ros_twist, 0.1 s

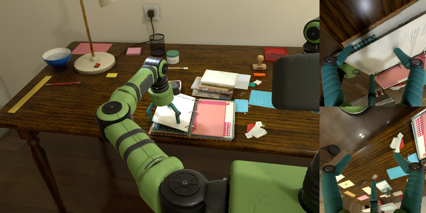R 545 -72 936, 0 0 -100, 0 100 0, 102. L 593 367 796, 14 -8 -99, 99 1 14, 102. Camera -276 153 1490, 78 21 -58, 21 -97 -7

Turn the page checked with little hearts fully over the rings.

right_twist: {linear: {x: 0.000, y: 0.000, z: 0.000}, angular: {x: 0.00, y: 0.00, z: 0.00}}
right_gripper: {position: 0.102}
left_twist: {linear: {x: 0.001, y: 0.013, z: -0.020}, angular: {x: 0.00, y: 0.00, z: 0.00}}
left_gripper: {position: 0.102}
